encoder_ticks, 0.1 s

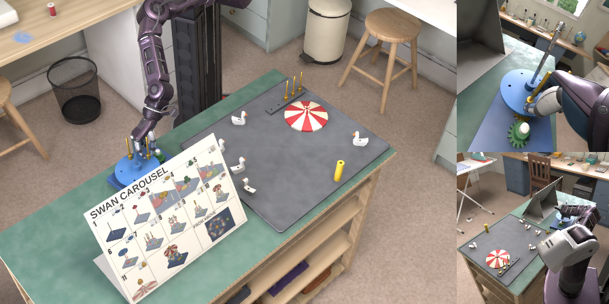R joints 72 117 -109 72 -122 39 -69, 81 -780 882, 26 -22 -94, -51 -86 6, 3, tips 13 29 105, 13 51 105, 6 37 54, -8 35 48, -18 35 44. Torso joints 622. Base. Camera 770 -1786 2197, -26 62 -74, 92 39 0
2870,3384,810,2865,657,2491,1260,3,13,29,105,13,51,105,6,37,54,-8,35,48,-18,35,44,622,0,0,2048

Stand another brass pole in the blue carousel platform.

2871,3385,808,2865,657,2487,1259,0,13,35,103,14,44,103,6,37,55,-8,35,48,-18,34,44,622,0,0,2048
